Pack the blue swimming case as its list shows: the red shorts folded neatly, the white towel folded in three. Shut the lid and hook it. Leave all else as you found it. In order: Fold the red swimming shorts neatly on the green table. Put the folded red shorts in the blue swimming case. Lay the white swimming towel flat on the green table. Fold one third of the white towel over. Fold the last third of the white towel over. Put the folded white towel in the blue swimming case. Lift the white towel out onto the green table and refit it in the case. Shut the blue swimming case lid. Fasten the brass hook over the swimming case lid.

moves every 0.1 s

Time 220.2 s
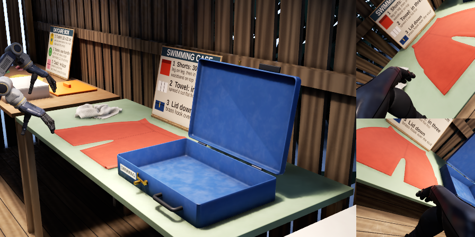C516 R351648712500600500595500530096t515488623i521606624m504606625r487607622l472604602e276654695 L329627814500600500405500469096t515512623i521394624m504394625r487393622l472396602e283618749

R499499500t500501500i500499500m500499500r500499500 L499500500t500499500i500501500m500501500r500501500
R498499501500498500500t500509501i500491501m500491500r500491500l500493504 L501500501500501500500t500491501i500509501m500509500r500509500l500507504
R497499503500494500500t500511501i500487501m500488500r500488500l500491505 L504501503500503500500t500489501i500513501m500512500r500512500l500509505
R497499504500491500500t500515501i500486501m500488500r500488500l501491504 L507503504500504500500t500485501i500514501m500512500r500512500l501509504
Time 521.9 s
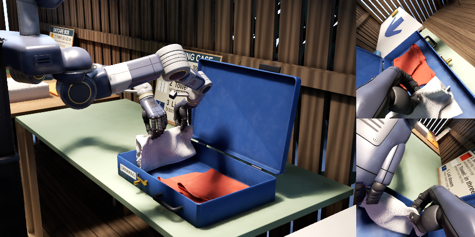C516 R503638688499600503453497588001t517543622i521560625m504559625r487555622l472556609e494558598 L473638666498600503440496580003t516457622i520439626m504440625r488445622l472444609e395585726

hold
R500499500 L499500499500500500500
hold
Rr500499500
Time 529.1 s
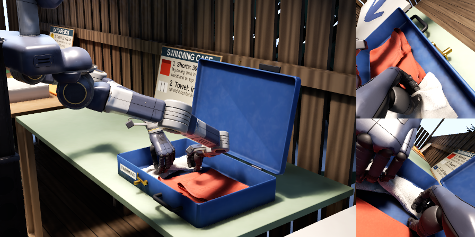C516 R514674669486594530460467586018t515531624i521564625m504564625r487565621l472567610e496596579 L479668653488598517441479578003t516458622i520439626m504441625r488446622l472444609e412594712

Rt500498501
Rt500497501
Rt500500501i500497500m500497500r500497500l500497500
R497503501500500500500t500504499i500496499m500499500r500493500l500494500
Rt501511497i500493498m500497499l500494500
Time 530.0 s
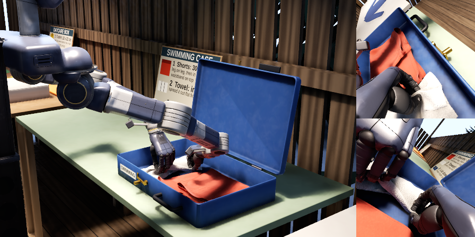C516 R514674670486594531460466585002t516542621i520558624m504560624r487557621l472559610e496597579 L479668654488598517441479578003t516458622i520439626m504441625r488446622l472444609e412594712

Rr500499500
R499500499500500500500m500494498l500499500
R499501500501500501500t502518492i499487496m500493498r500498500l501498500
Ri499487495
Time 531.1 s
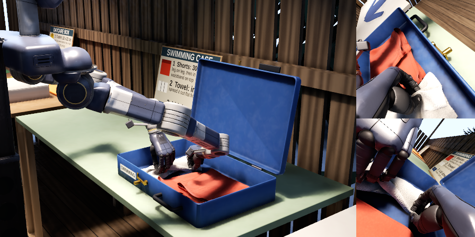C516 R514674670485593532461464585001t516543622i520558625m504559625r487554621l473556610e495598579 L479668654488598517441479578003t516458622i520439626m504441625r488446622l472444609e412594712

R495488504496500498500e506482503 L497490502498500498500
R494483505495499498500t503521490i500485494m500492497e506478505 L496488502497500498500
R493480506495499497500r500499500l500499500 L496487502497500498500
R493478507495499497500 L496485503498500498500
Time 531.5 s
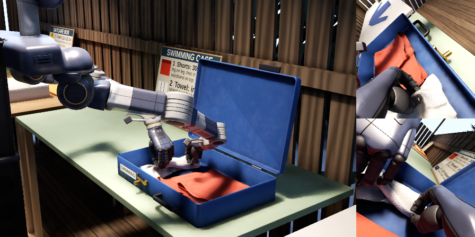C516 R512668672488596526459472587001t516543622i520558625m504558625r487553621l472555610e498589580 L479664654490599513441484579003t516458622i520439626m504441625r488446622l472444609e409593715

R493477506494499497500 L496484502498500499500
R493475507494499498500 L496483503497500499500e494493507
R493475507494499498500 L496481503497500498500
R493475507495499497500 L495480503498500498500
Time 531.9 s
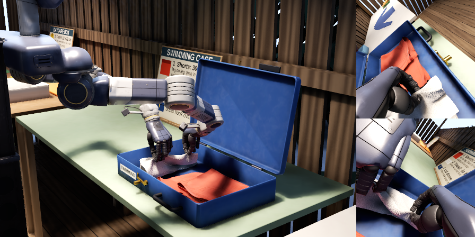C516 R509658675491598517456481588000t516543622i520558625m503558624r487553621l472555610e499576583 L477656656493599510441488580003t516457622i520439626m504441625r488446622l472444609e406590719

R493475507495499497500 L495480503498500498500
R494475506495499498500 L496480503498500498500
R494476506496499498500 L496480502498500499500
R494477506496499498500 L496480503498500499500
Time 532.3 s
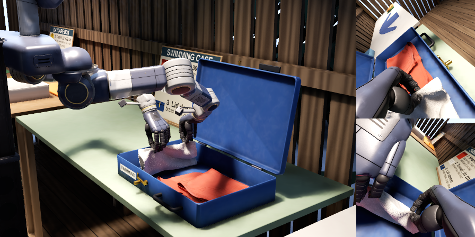C516 R507648677495599510455488588000t516543622i520558625m503558624r487553621l472555610e499565587 L476649657495600507440492580003t516457622i520439626m504440625r488446622l472444609e403588721

R495478505496499498500 L496481502498500499500e495492505
R495480504497499498500 L497481502498500498500
R496482504497500498500 L497483502
R496484503498500499500 L497486501499500499500
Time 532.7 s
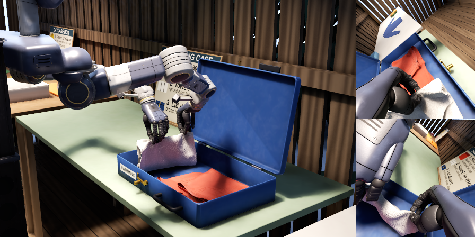C516 R505638680498600504454495588000t516542622i520558625m503557624r487553621l472555610e497557590 L475639658498600504440495580003t516457622i520439626m504440625r488446622l472444609e400585724

R496489502 L498490501
R498495500499500500500 L499495500499500500500
hold
hold
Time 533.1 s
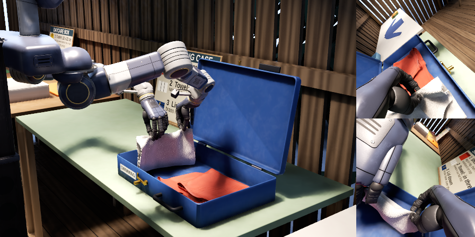C516 R505636680498600503453497588000t516542622i520558625m503557624r487553621l472555610e496555591 L475637658498600503440497580003t516457622i520439626m504440625r488446622l472444609e399585724

hold
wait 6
R499498500 L499498500
R499494500e500496503 L499495500e500494500
R499488499e500490502 L499489500e500487500
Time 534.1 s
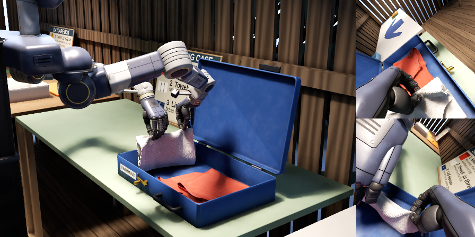C516 R505635680498600503453497588000t516542622i520558625m503557624r487553621l472555610e496554591 L475636658498600503440497580003t516457622i520439626m504440625r488446622l472444609e399583724

R499483499e500485502 L498483499e500483500
R498478499e500481502 L498478499e501480500
R498472499e499477501 L499472499e501478500
R499475499e499480501 L499475499e501480500
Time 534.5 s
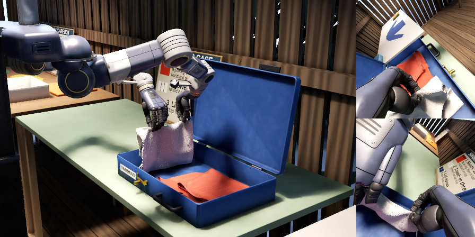C516 R505625680498600503453497588000t516542622i520558625m503557624r487553621l472555610e496545590 L475626658498600503440497580003t516457622i520439626m504440625r488446622l472444609e399574724

R499481500e500484502 L499481499e501483499
R499480500e500483502 L499480500e501482499
R499480500e500482502 L499480500e500481500
R499480499e500482502 L499480500e500481500
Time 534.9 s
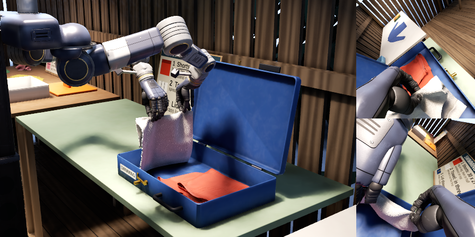C516 R505616680498600503454497588000t516542622i520558625m503557624r487553621l472555610e496536591 L475618658498600503440497580003t516457622i520439626m504440625r488446622l472444609e399566724

R498480499e500483502 L499480499e501481499
R498481499e500484502 L499481499e501482499
R499481499e500484502 L499481499e501483499
R499481499e500484502 L499481500e500483500
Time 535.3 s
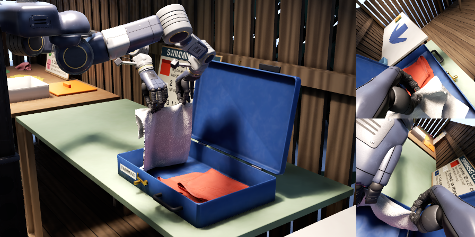C516 R505609680498600503453497588000t516542622i520558625m503557624r487553621l472555610e496527591 L475610658498600503440496580003t516457622i520439626m504440625r488446622l472444609e399557724

R499481500e500485502 L499482500e500483500
R499482500e500485502 L499482500e500483499
R499480499e500483502 L499480499e501482499
R498481499e500483502 L498481499e501482499
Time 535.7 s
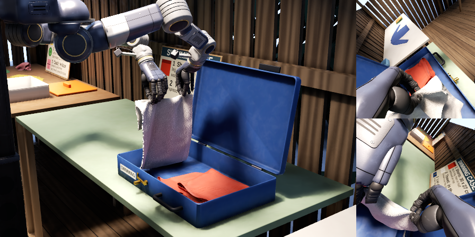C516 R505599680498600503453497588000t516542622i520558625m503557624r487553621l472555610e496519591 L475601658498600503440497580003t516457622i520439626m504440625r488446622l472444609e399549724

R498485499e501486502 L498485499e500484499
R499492499e501492503 L499492499e500490499
hold
hold
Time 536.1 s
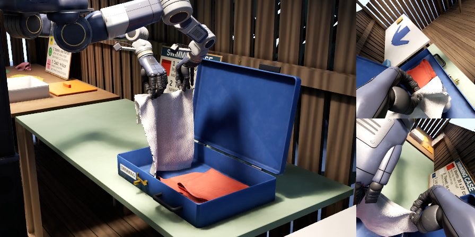C516 R505596680498600503454497588000t516542622i520558625m503557624r487553621l472555610e496515591 L475597658498600503440497580003t516457622i520439626m504440625r488446622l472444609e399544724

hold
hold
hold
hold
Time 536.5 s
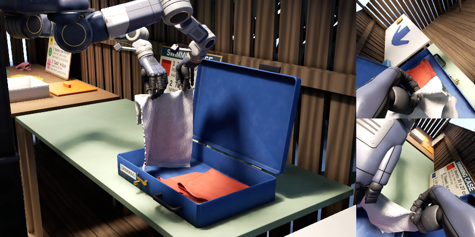C516 R505596680498600503453497588000t516542622i520558625m503557624r487553621l472555610e496515591 L475597658498600503440497580003t516457622i520439626m504440625r488446622l472444609e399544724

hold
hold
L499499500
hold
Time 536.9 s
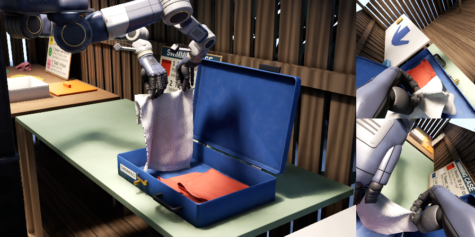C516 R505596680498600503454497588000t516542622i520558625m503557624r487553621l472555610e496515591 L475597658498600503440496580003t516457622i520439626m504440625r488446622l472444609e399544724

hold
hold
hold
hold
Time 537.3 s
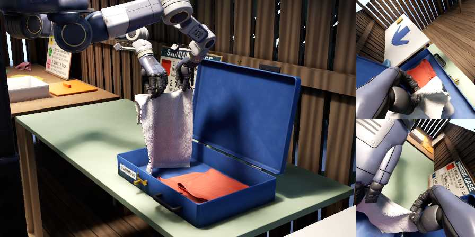C516 R505596680498600503453497588000t516542622i520558625m503557624r487553621l472555610e496515591 L475597658498600503440497580003t516457622i520439626m504440625r488446622l472444609e399544724

hold
hold
hold
hold
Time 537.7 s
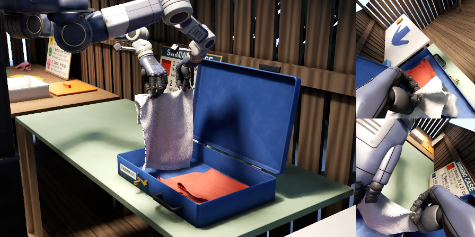C516 R505596680498600503453497588000t516542622i520558625m503557624r487553621l472555610e496515591 L475597658498600503440497580003t516457622i520439626m504440625r488446622l472444609e399544724

hold
hold
hold
hold
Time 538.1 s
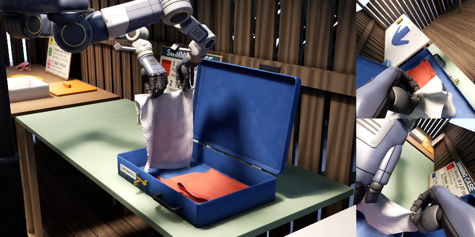C516 R505596680498600503453497588000t516542622i520558625m503557624r487553621l472555610e496515591 L475597658498600503440496580003t516457622i520439626m504440625r488446622l472444609e399544724

hold
hold
hold
hold
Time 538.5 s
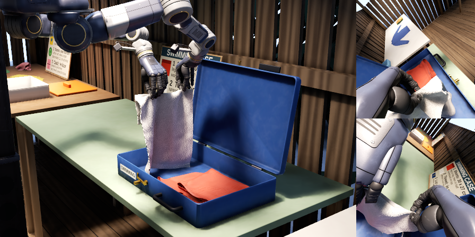C516 R505596680498600503453497588000t516542622i520558625m503557624r487553621l472555610e496515591 L475597658498600503440497580003t516457622i520439626m504440625r488446622l472444609e399544724

hold
hold
hold
hold
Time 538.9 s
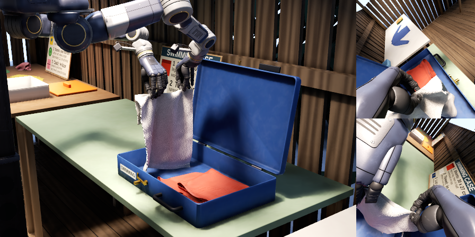C516 R505596680498600503453497588000t516542622i520558625m503557624r487553621l472555610e496515591 L475597658498600503440497580003t516457622i520439626m504440625r488446622l472444609e399544724

hold
hold
hold
hold
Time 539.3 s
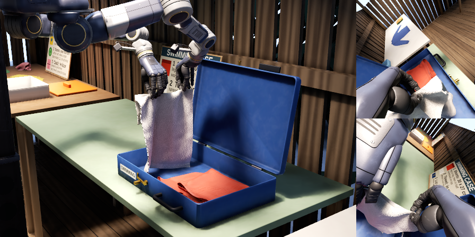C516 R505596680498600503453497588000t516542622i520558625m503557624r487553621l472555610e496515591 L475597658498600503440496580003t516457622i520439626m504440625r488446622l472444609e399544724

hold
hold
hold
hold
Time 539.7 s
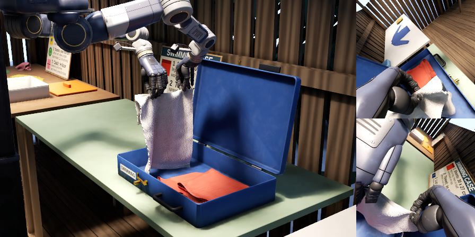C516 R505596680498600503453497588000t516542622i520558625m503557624r487553621l472555610e496515591 L475597658498600503440497580003t516457622i520439626m504440625r488446622l472444609e399544724

Re503511497
Re506520494
R498500499e506523492
Re505523494
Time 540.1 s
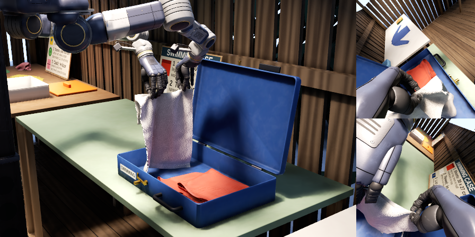C516 R505596680498600503453497588000t516542622i520558625m503557624r487553621l472555610e498521588 L475597658498600503440497580003t516457622i520439626m504440625r488446622l472444609e399544724

Re504524494
Re503525495
R499495499e502521496 L498495499
R498486499e501510498 L497486499499499499500
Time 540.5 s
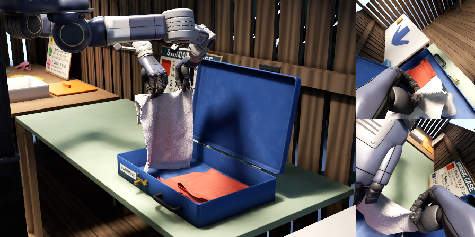C516 R505595680498600503454497589000t516542622i520558625m503557624r487553621l472555610e499530584 L475596658498600503440496580003t516457622i520439626m504440625r488446622l472444609e399543724

R496477498501499499500e500495496 L496478498
R494473496 L494473497498500498500
R494471495 L493470496498500498500
R493471494501500501500 L492471494498500498500
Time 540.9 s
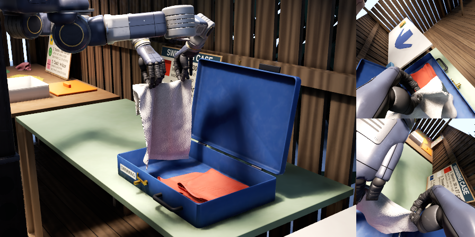C516 R503584679499600504453496588000t516543622i520558625m503557624r487553621l472555610e499525581 L473585657500600500440500580003t516457622i520439626m504440625r488446622l472444609e398540726

R491475492 L491475492498500498500
R491480490 L489480491498500499500e496491503
R489484488501500500500 L488485488498500499500
R488488484 L488489484498500499500
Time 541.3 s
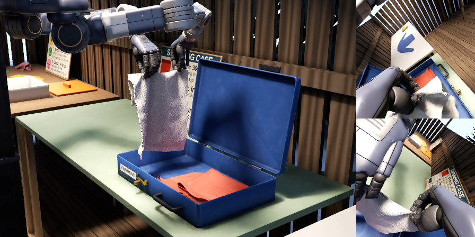C516 R500575675498600505453495588000t516543622i520558625m503557624r487553621l472555610e499520575 L469576653503600497440504580003t516457622i520439626m504440625r488446622l472444609e396536727

R487491479501500501500 L487491480498500499500
R486493476 L486493476498500499500
R486494473501500501500 L485494473498500499500e506494497
R486496472501500501500 L485496473499500499500e508490497
